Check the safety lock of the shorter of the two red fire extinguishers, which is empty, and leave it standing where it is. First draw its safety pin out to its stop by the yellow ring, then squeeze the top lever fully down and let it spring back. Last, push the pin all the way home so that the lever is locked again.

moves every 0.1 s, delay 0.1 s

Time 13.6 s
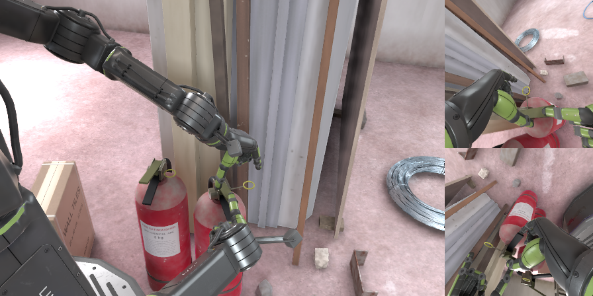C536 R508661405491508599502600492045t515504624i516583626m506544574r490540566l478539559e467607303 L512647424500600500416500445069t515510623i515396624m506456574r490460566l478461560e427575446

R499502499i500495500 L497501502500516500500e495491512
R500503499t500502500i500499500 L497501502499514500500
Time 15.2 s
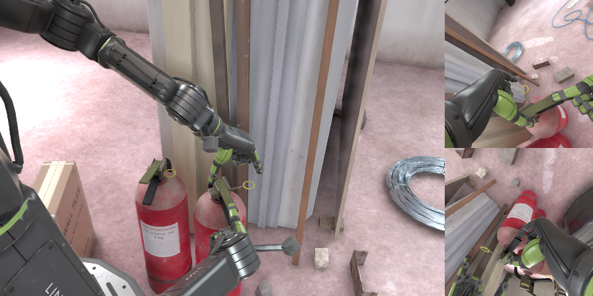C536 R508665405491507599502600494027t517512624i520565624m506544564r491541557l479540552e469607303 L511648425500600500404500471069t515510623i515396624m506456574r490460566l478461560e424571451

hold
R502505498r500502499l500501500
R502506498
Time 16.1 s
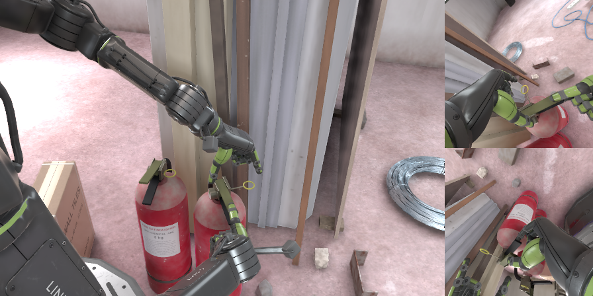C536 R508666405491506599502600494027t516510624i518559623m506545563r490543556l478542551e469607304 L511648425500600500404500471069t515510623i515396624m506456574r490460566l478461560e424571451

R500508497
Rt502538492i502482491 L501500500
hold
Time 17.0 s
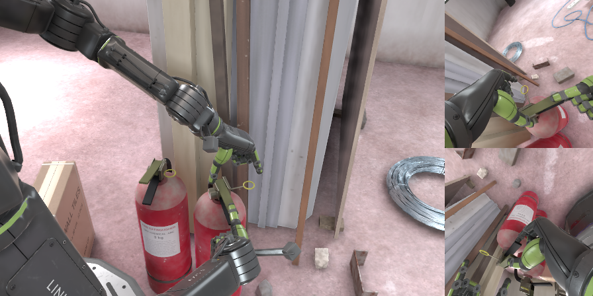C536 R509667405491506599503600495028t514507624i517556622m506545563r490543556l478542551e469607305 L511648425500600500404500471069t515510623i515396624m506456574r490460566l478461560e424571451

R498511497i503487493
hold
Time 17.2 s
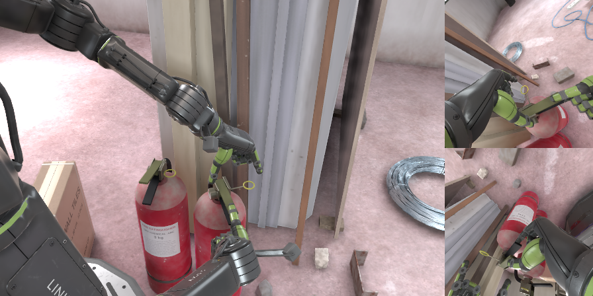C536 R509668405491505599503600495029t514506624i517554621m506545563r490543556l478542551e469607305 L511648424500600500404500471069t515510623i515396624m506456574r490460566l478461560e424571451

hold
R499510497
hold
Rt502532496i500491496
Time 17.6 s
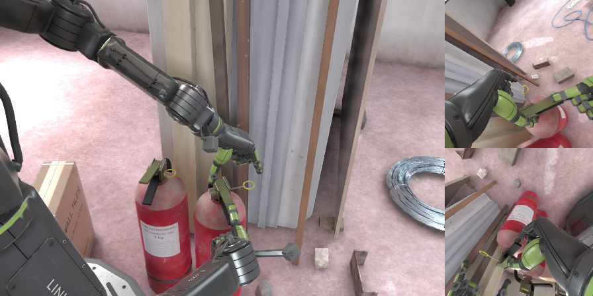C536 R509668405491505599503600495030t515505624i519554621m506545563r490543556l478542551e469607305 L511648424500600500404500471069t515510623i515396624m506456574r490460566l478461560e424571451

R499507497t501511500i500497499
R499503497t500499500i500501500
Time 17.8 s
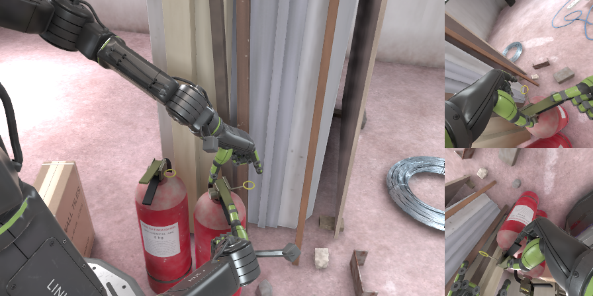C536 R509668405491505599503600495031t514503624i518554621m506545563r490543556l478542551e469607305 L511648424500600500404500471069t515510623i515396624m506456574r490460566l478461560e424571451

R498499498t501501500i501503500
R498497499t500502500i501503500
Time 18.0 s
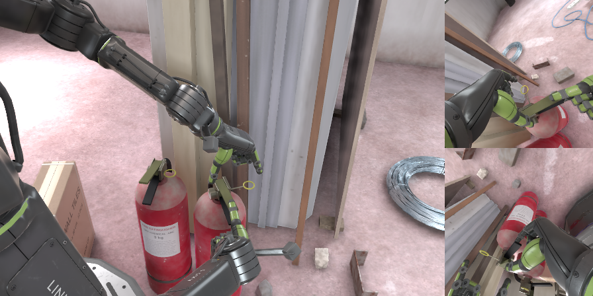C536 R509667405491506599503600494041t515496624i518558622m506545563r490543556l478542551e469607305 L511648425500600500404500471069t515510623i515396624m506456574r490460566l478461560e424571451

R498495499t500497500i500526503m500499505r500498504l501498502
R499494499t500490498i499545501m500498507r500499504l501497503
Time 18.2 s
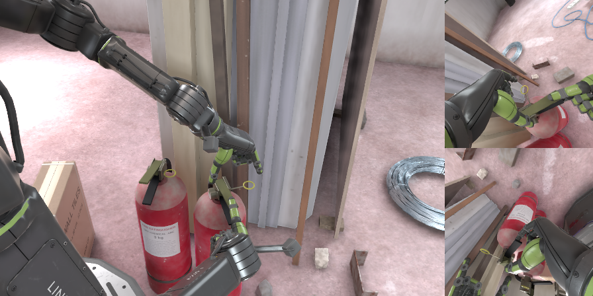C536 R508666405491508599503600493046t516493623i519564623m506545563r490543556l478542551e469607304 L511648425500600500404500471069t515510623i515396624m506456574r490460566l478461560e424571451

R499495499i497541498m500498508r500498507l500498506
R499495499i497517497m500500506
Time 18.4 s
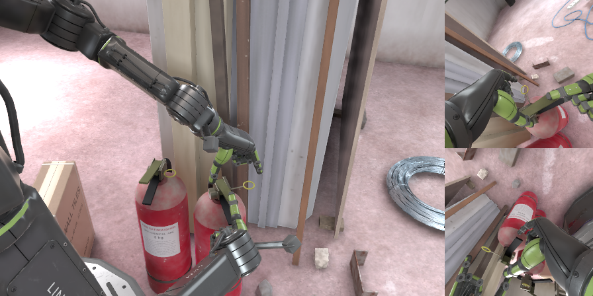C536 R508664405491509599502600492070t515485622i518597626m506544569r490541560l479539554e470607303 L511648425500600500404500471069t515510623i515396624m506456574r490460566l478461560e424571451

R499492500t499501500i498500500r500500503l500500503
R500492500t499504502m500500502r500500502l501500502
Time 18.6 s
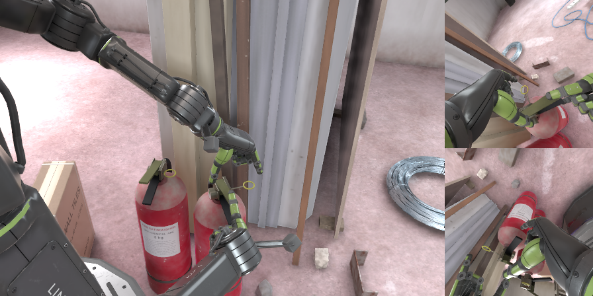C536 R508663405491509599502600492075t515484622i516605624m506544573r490540563l478539557e470607302 L511648425500600500404500471069t515510623i515396624m506456574r490460566l478461560e424571451

R500493501t500506502i500498501m500500501r500500502 L499499500
R500495501l500500502
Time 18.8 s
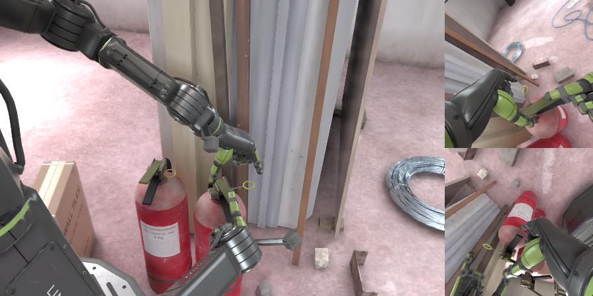C536 R508662405491508599502600492072t515487622i515603625m506544574r490540564l479539558e470606302 L511648425500600500404500471069t515510623i515396624m506456574r490460566l478461560e424571451

R499496500r500500501l500500501
R499497500t500502501
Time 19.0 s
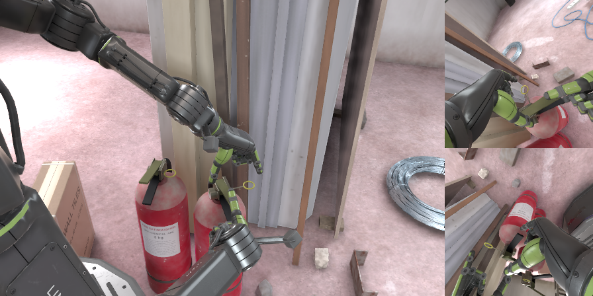C536 R508661405491508599502600492068t515490624i515603625m506544574r490540565l479539559e470606302 L511648425500600500404500471069t515510623i515396624m506456574r490460566l478461560e424571451

hold
hold
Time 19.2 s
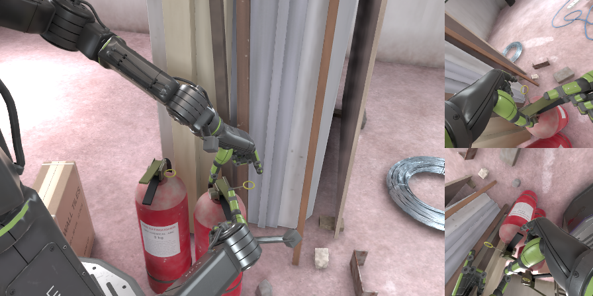C536 R508661405491508599502600492067t515491624i515602625m506544574r490540566l479539559e470606301 L511648425500600500404500471069t515510623i515396624m506456574r490460566l478461560e424571451

R500499500
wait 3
R501498491 L500504499
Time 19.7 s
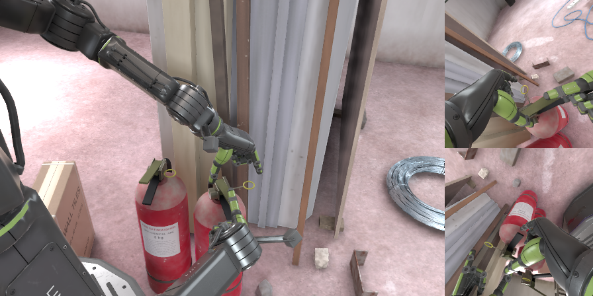C536 R508661405491508599502600492066t515492624i515602625m506544574r490540566l479539559e470606301 L511648425500600500404500471069t515510623i515396624m506456574r490460566l478461560e424571451

R501497481 L500509499
R502495471 L500512498
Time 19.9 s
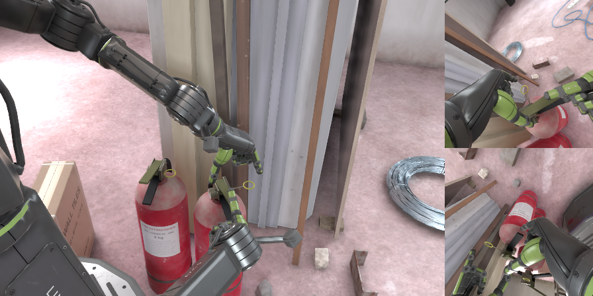C536 R508660404491508599502600492066t515492624i515602625m506544574r490540566l479539559e470606300 L511649425500600500404500471069t515510623i515396624m506456574r490460566l478461560e424571451

R503493466 L500513499
R503490463 L500512500
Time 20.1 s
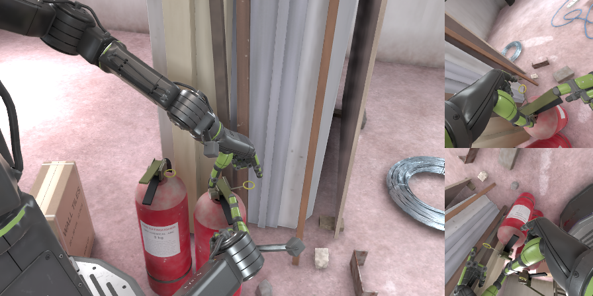C536 R509660398491509599502600492066t515492624i515602625m506544574r490540566l479539559e469606295 L511652424500600500404500471069t515510623i515396624m506456574r490460566l478461560e425573450

R503489464 L499509500
R502490470e496493474 L499507499
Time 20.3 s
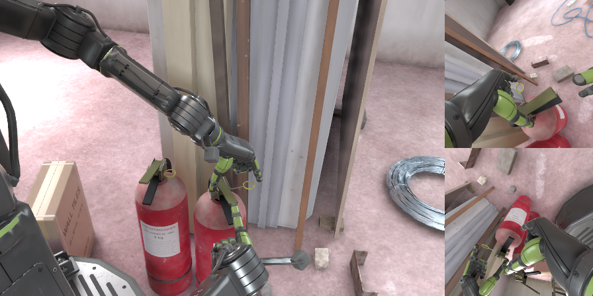C536 R509658390491509599502600491066t515492624i515602625m506544574r490540566l479539559e469604287 L511655424500600500404500471069t515510623i515396624m506456574r490460566l478461560e425574448

R502492478 L500506500
R501495489500500500500 L500504500
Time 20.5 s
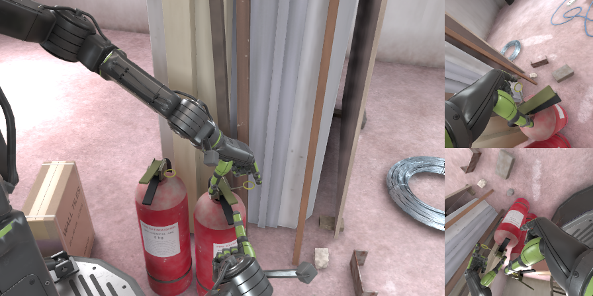C536 R510655383491509599503600492066t515492624i515602625m506544574r490540566l479539559e468602281 L511656424500600500404500471069t515510623i515396624m506456574r490460566l478461560e425575447

R500498497
hold
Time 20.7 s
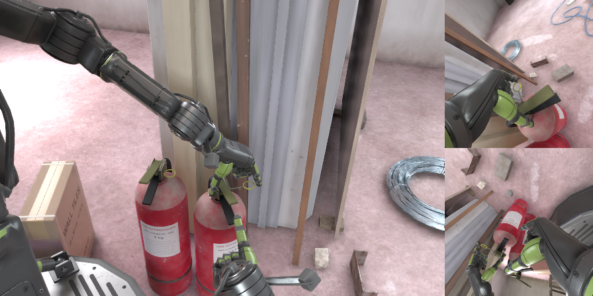C536 R510654380491509599502600492066t515492624i515602625m506544574r490540566l479539559e468601279 L511657424500600500404500471069t515510623i515396624m506456574r490460566l478461560e425576447

L499499501
Lt500491501i500505501
Lt500484501i500512501
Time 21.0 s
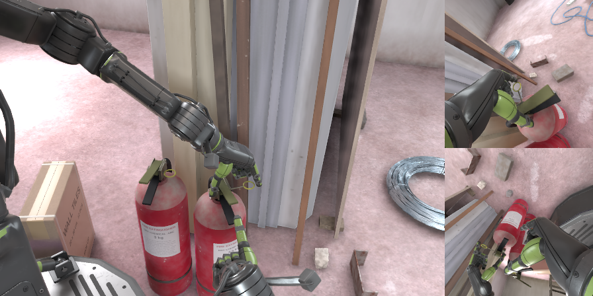C536 R510655380491509599502600492066t515492624i515602625m506544574r490540566l479539559e468601279 L511657424500600500404500471069t515510623i515396624m506456574r490460566l478461560e425576447

L499498501t500485501i500514501
L498498501t500495501i500505501
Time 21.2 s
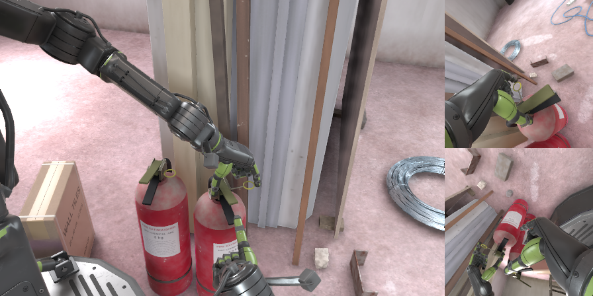C536 R510655380491509599502600492066t515492624i515602625m506544574r490540566l479539559e468601279 L511657424500600500404500471061t515504624i515400625m506456574r490460566l478461560e425576447

L498498500t499489502i500512503m500500498r500500498l500499498
L497499499t499480502i501520504m500500497r500500497l501500497
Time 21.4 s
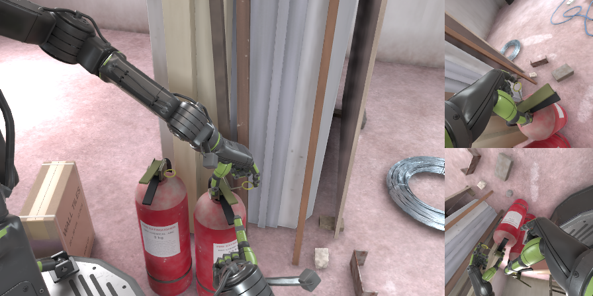C536 R510655380491509599502600492066t515492624i515602625m506544574r490540566l479539559e468601279 L511657424500600500404500471058t516503624i515402625m506456574r490460566l478461560e424576447

L496499499t499479501i501522503m500500497r500500497l501499497
L496500500t500480500i501518501m500500497r500500497l501499497
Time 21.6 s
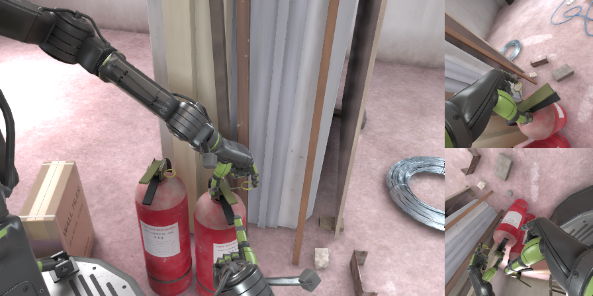C536 R510655380491509599502600492066t515492624i515602625m506544574r490540566l479539559e468601279 L510657424500600500404500471054t515500625i515406627m506456572r490460564l479461558e424576447

L497501500t500481500m500500497r500500497
L497501499t500481499m500500497r500500497l500500498
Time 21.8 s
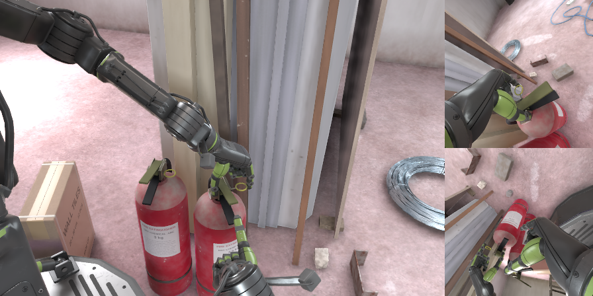C536 R510654380491509599503600492066t515492624i515602625m506544574r490540566l479539559e468601279 L509657424500600500404500470045t516496625i515415628m506456570r490460562l479460556e423576448

L497501499t499481499i500509499m500500497r500500497l500500498
L497502500t500483499i501510499m500500497l500500498
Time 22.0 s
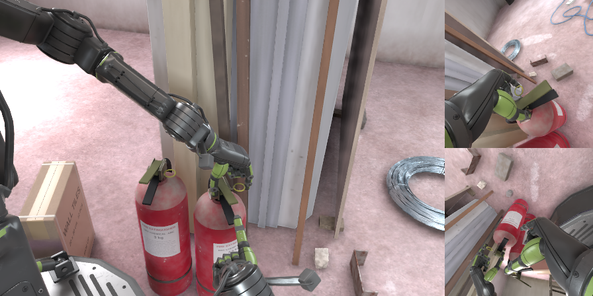C536 R510654380491509599503600492066t515492624i515602625m506544574r490540566l479539559e468601279 L509657424500600500404500470042t516493625i515416627m506456568r490460560l479460555e423576448

L497502500t500483498i501512498m500500497r500499498l500499498
Lt500483498i501513498m500500497l500499498
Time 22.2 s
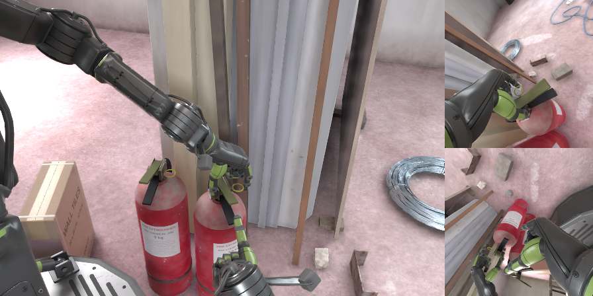C536 R510654380491508599503600492066t515492624i515602625m506544574r490540566l479539559e468601279 L508658423500600500404500470039t515490625i515417627m506456566r491460559l479460553e422577448

Lt500481497i501517497m500499498r499499498
L499501500t500480497i501519497m500499498r499499499l500499499
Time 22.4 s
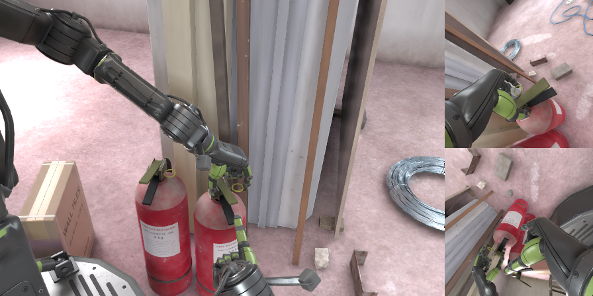C536 R510655380491509599502600492066t515492624i515602625m506544574r490540566l479539559e468601279 L508658423500600500405500470037t516489625i515416626m506456564r491459558l479459552e422577448

hold
Lr500498499
L500500500
hold
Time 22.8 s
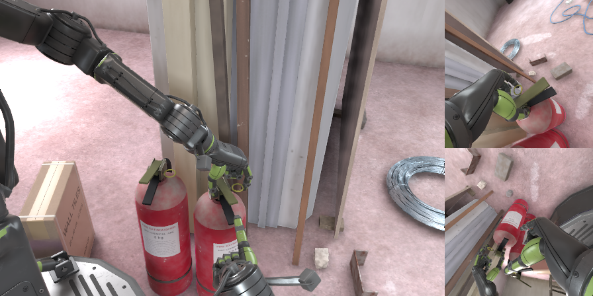C536 R510655380491509599502600492066t515492624i515602625m506544574r490540566l479539559e468601279 L507658423499600500405499470037t515488624i514417625m506455563r490457556l478458551e422577448

hold
Lt500490499i501509500
Lt500499500i500500501
Lt500502500i500498500
Lt500504500i500497500
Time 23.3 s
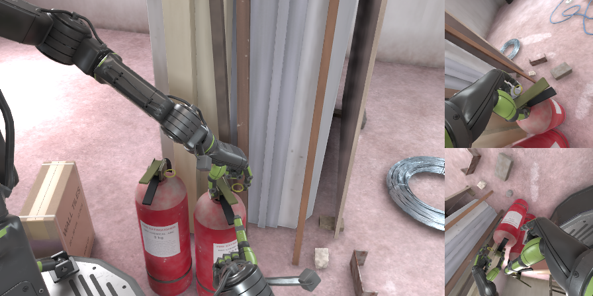C536 R510655380491509599502600492066t515492624i515602625m506544574r490540566l479539559e468601279 L508658423500600500404500470039t515489624i514415626m506455563r490457556l478458551e422577448

Lt500510500i500491500m500501503r500501502l500501501
Lt500517500i501485500m500501507r500503503l501502505
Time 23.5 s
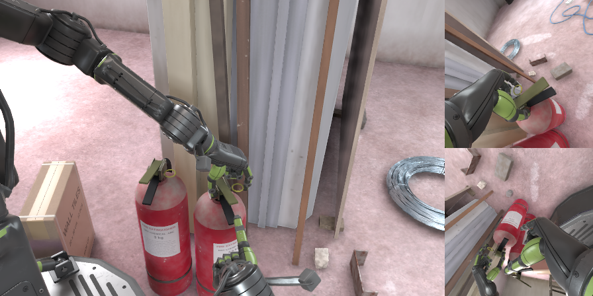C536 R510655380491509599502600492066t515492624i515602625m506544574r490540566l479539559e468601279 L507658423500600500404500471043t515492624i514413626m506455563r490457556l478458551e422577448

Lm500501508r500501505l500501503
Lt500507499m500500506r500501503l501502503
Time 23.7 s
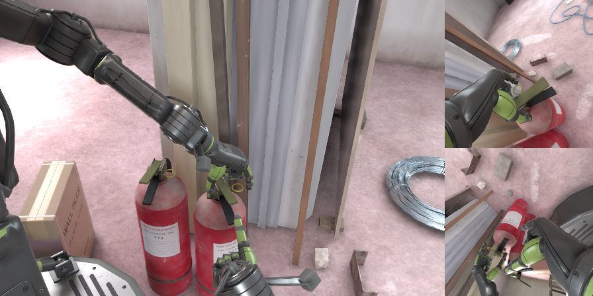C536 R510655380491509599502600492066t515492624i515602625m506544574r490540566l479539559e468601279 L508658423500600500404500470060t515504625i515401626m506457568r490459559l478460554e422577448

Lt500501500m500500504r500500502l501502503
Li500501500m500500503r500500502
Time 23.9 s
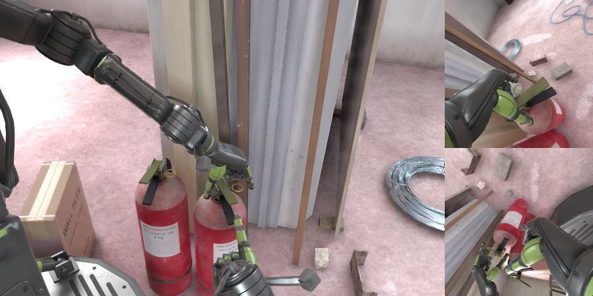C536 R510655380491509599502600492066t515492624i515602625m506544574r490540566l479539559e468601279 L508658423500600500404500471064t515507624i515399625m506457571r490459561l479461555e422577448

L500498500r500500502l500500502
L500496500r500500502l500500502
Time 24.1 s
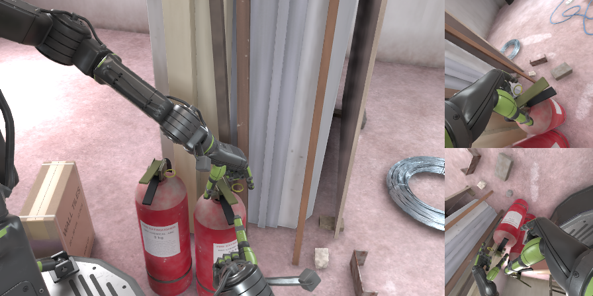C536 R510655380491509599502600492066t515492624i515602625m506544574r490540566l479539559e468601279 L508658423500600500404500471064t515507624i515400625m506457573r490459562l479462557e422577448

L500490501r500500502
L499483501r500500502e501489508
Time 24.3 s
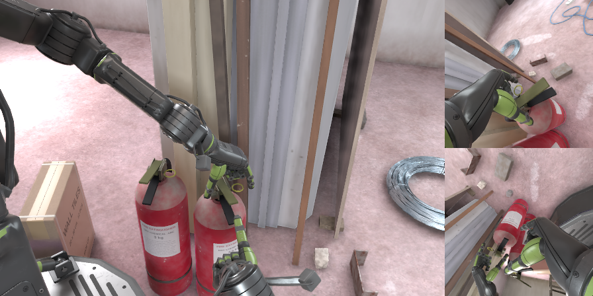C536 R510655380491509599502600492066t515492624i515602625m506544574r490540566l479539559e468601279 L508657423500600500404500470064t515507625i515400625m506457574r490459563l479462558e422577448

L500473498r500500502l500499501
L501463495
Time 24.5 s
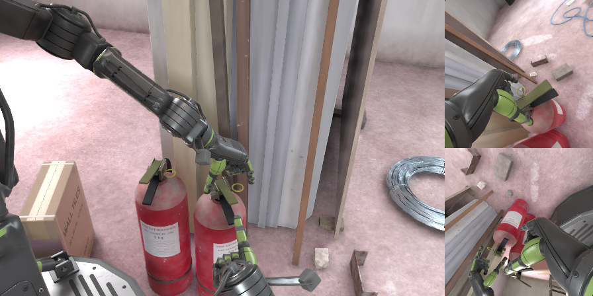C536 R510654380491509599502600492066t515492624i515602625m506544574r490540566l479539559e468601279 L507653423500600500404500471064t515507625i515400625m506457574r490459565l479462559e422575450

L503459490
L506460483
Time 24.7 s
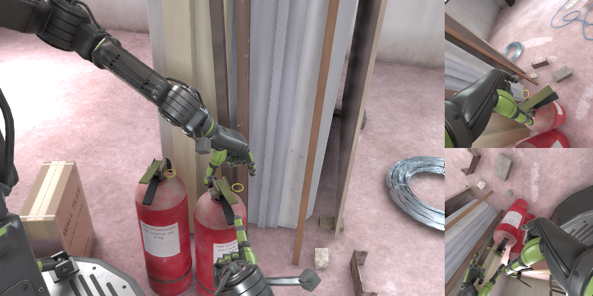C536 R510655380491509599502600492066t515492624i515602625m506544574r490540566l479539559e468601279 L508645422500600500404500470064t515507625i515400625m506457574r490459566l478461559e422571452

L506466480e513487500
L506474482e512489499
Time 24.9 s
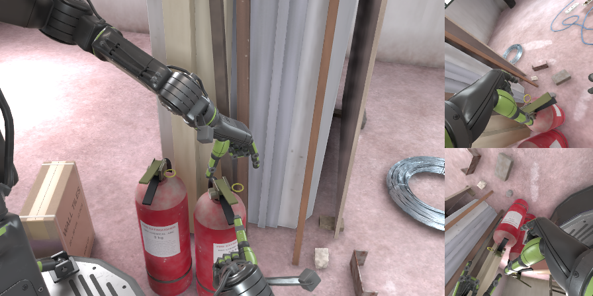C536 R510655380491508599502600492066t515492624i515602625m506544574r490540566l479539559e468601279 L509637418500600500404500471064t515507625i515400625m506457574r490459566l478461560e423569453

L504483488e509493498
hold
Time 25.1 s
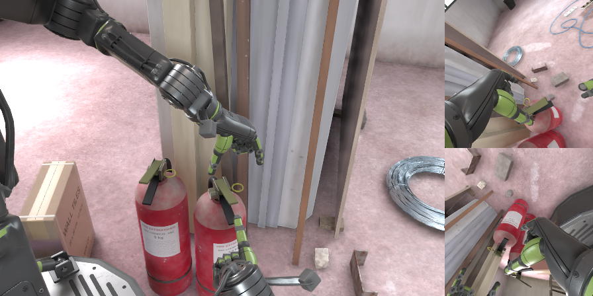C536 R510655380491508599502600492066t515492624i515602625m506544574r490540566l479539559e468601279 L510632414500600500404500471064t515507625i515400625m506457574r490459566l478461560e426566453

L500497499
hold
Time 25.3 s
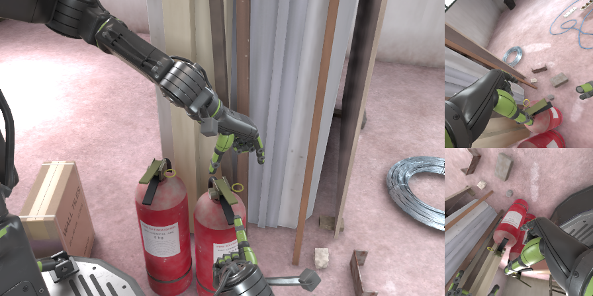C536 R510655380491509599502600492066t515492624i515602625m506544574r490540566l479539559e468601279 L510631414500600500404500471064t515507625i515400625m506457574r490459566l478461560e427565453

hold
hold
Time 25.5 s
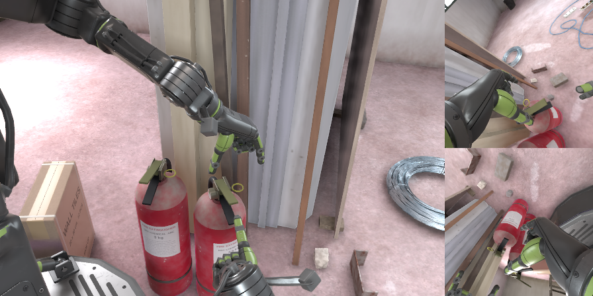C536 R510655380491509599502600492066t515492624i515602625m506544574r490540566l479539559e468601279 L510631414500600500404500471064t515507625i515400625m506457574r490459566l478461560e427565453

hold
hold
